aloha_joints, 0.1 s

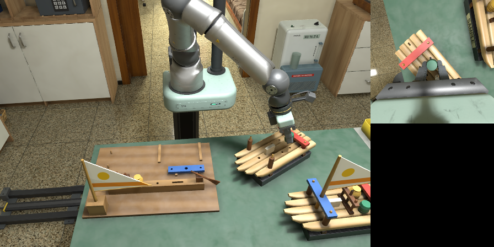R joints 15 39 57 111 -30 34 -27, 463 307 122, 4 35 -94, 99 -13 0, 26. Torso joints 492. Camera 1148 -72 780, -77 4 -64, 7 100 -3
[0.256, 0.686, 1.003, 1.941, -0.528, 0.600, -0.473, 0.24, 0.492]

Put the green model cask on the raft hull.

[0.200, 0.710, 0.965, 1.934, -0.552, 0.571, -0.451, 0.13, 0.492]
